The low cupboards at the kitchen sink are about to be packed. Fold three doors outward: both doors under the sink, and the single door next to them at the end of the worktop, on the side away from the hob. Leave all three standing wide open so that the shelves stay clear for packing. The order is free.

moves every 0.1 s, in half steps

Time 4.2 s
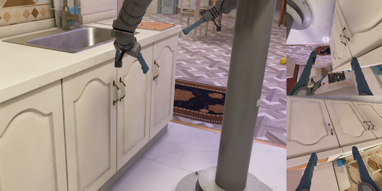C521 R558586725420560505483486402124e687515731 L490600600511568572412473538124e511501496

R500500500500500500496
R497504499496504500500 L501502502501502502500
R496508500489510501481 L503504501500504504486
R490522499473526501500 L508512507501512515500
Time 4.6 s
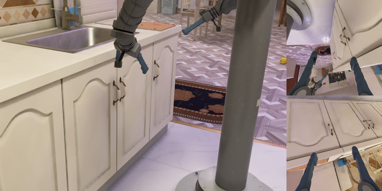C521 R558586725420560505480482404117e687515730 L490600600510568572413471540111e511501496

R482538496451548502465 L514524513501524527472
R475556495430568501500 L519538522501536543500
R471566493418582504482 L521552530499548557477
R469572494412590505500 L522560536497554565500
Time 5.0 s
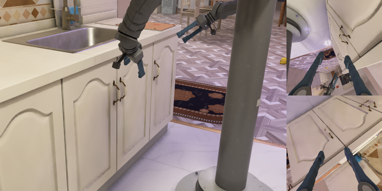C521 R553595724423562511449449431071e684528724 L493607604508571570433452556071e512508497

R470574491410592506481 L520564541494558572479
R470576491411594508500e463624390 L516566546490558574500
R472576490412596509491e456622378 L512566548486558576491
R471576488412598509500e447616365 L504568550482556576500
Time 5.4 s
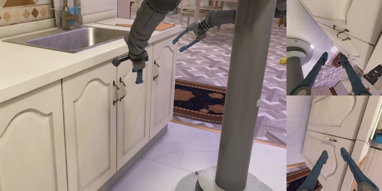C521 R548607723428567517432427498047e679547709 L496618611501576565478437575047e515520502

R470576491413600511500e435606360 L495568550476552577500
R467576490415600512500e423596355 L486568553471550577500
R467578493416600514500e411582353 L479568554467548577500
R465578494419602514500 L473566556461546576500
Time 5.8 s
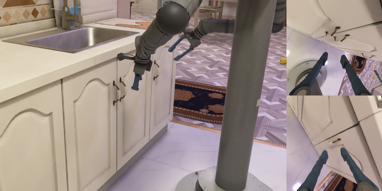C521 R543620722434572522455439565047e667563686 L494629620484582554527451583047e522538510

R463576495421604513500 L469564556459544575500
R461574496424604514500 L464558556456540570500
R458572498425606513500 L461554553459534563500
R454570502432600514500 L457546551466526550500
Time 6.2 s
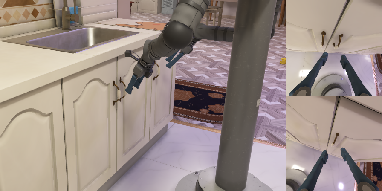C521 R537632722442578525509475597047e648571665 L488639629463584541558486580047e529552525

R448566505440588512500 L459540543475516534500
R447560508457566510500 L463532536485508519500
R446550513475540504500 L468526529
R455538513489520501500 L477518520
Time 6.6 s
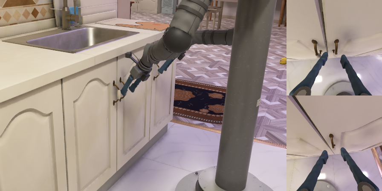C521 R528642723447581525543500590047e629570657 L482644635456582536563500578047e530558536

R466522514 L486512512
R481512508 L492506507
hold
hold
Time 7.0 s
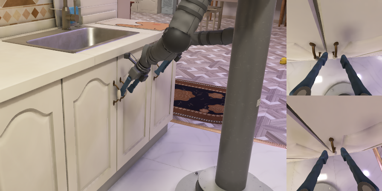C521 R525644724448581526545500589047e624568659 L481645636456582536563500578047e529559539

hold
R498500501 L498502501
R491506505 L492506507498502501500
R487510509500502500500 L486510512
R489510508 L486510512
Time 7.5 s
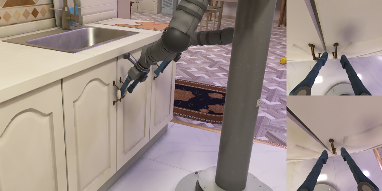C521 R524645725448581526545500589047e622568660 L480646637456582536563500577047e529559540

hold
hold
R500500500500500500460 L499500503502500499460
R500500500500500500460 L500500500502500499460
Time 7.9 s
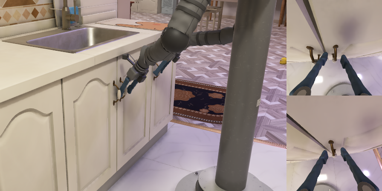C521 R523646725448581526546500589047e621568661 L479647638456582536563500577047e529559541

R500500500500500500460 L500500500500500500460
L500500500500500500460
R500500500500500500460 L500500500500500500477
hold
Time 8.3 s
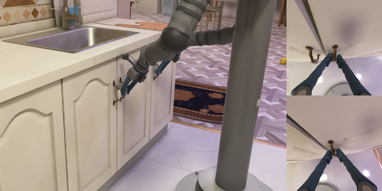C521 R523646726448581527546500589015e621568661 L479647638456582536563500577015e529559541

hold
R505500497
R513500495500498500500
R536500487 L503498496
R562500480500498500500 L507498496
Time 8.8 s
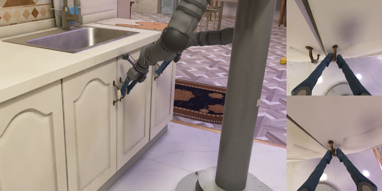C521 R525646725448581526544500590015e624568661 L479647638456582536563500577015e529559541

R592500473499496498500 L514498492
R614500472499496498500 L520498491500502500500
R628500476499494498500 L530498488
R636500483499494498500 L538500486497504499500
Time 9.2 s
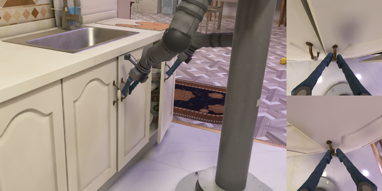C521 R542646720447582523541500591015e640571655 L482647637456582536563500578015e530560540

R639502493501494497500 L546500484497504499500
R641502501501494497500e621490493 L553500485
R642502509501492497500e620484503 L558500485499506498500
R642502518501492497500 L560500485
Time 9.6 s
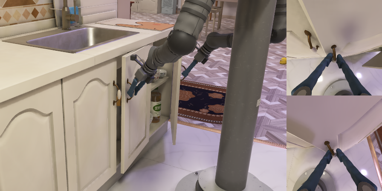C521 R565646719446582520536501593015e661570654 L490647635457583536564500577015e535560536

R641502528501492497500 L561500487499506498500
R638502536501492497500 L564500488e523500479
R635502547501492497500 L563500491499504498500
R633502555501492497500 L564500492499504498500
